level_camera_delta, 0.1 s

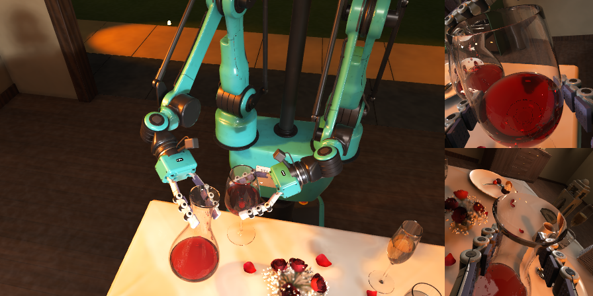R -54 656 502, 49 35 -80, -75 -29 -59, 50. L 29 742 617, -92 32 -21, -23 0 97, 95. Camera 1654, -1 67 74, 100 2 0

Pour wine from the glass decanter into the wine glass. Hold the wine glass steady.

R492528485514501485490 L500500500499500500495
